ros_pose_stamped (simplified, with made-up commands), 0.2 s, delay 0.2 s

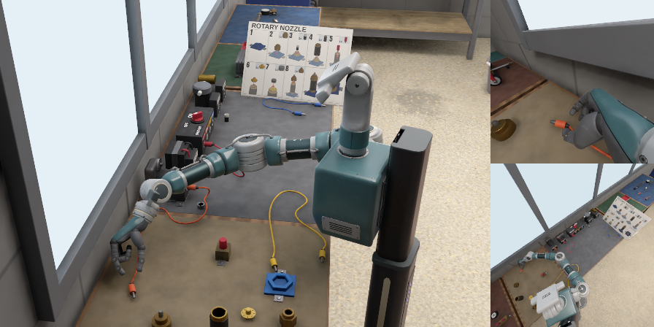R 513 377 50, -48 49 -73, 72 69 -1, 16, tips 15 25 124, 15 69 125, 6 43 74, -10 40 66, -21 40 59. Base. Camera -312 1356 1128, 38 -77 -52, -89 -45 0
pose: {position: {x: 0.5128, y: 0.3771, z: 0.0503}, orientation: {x: -0.366, y: -0.855, z: -0.140, w: 0.340}}
gripper: {position: 0.0163}
thumb: {thumb_x: 0.0148, thumb_y: 0.0247, thumb_z: 0.1243}
index: {index_x: 0.0155, index_y: 0.0689, index_z: 0.1253}
middle: {middle_x: 0.0058, middle_y: 0.0431, middle_z: 0.0735}
ring: {ring_x: -0.0102, ring_y: 0.0405, ring_z: 0.0660}
little: {little_x: -0.0213, little_y: 0.0395, little_z: 0.0590}
base: {forward: 0.0000, left: 0.0000, turn_left: 0.000}

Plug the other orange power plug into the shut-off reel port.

pose: {position: {x: 0.4967, y: 0.3969, z: 0.0252}, orientation: {x: -0.366, y: -0.855, z: -0.139, w: 0.340}}
gripper: {position: 0.0161}
thumb: {thumb_x: 0.0143, thumb_y: 0.0246, thumb_z: 0.1242}
index: {index_x: 0.0151, index_y: 0.0689, index_z: 0.1250}
middle: {middle_x: 0.0057, middle_y: 0.0433, middle_z: 0.0739}
ring: {ring_x: -0.0103, ring_y: 0.0405, ring_z: 0.0662}
little: {little_x: -0.0217, little_y: 0.0396, little_z: 0.0585}
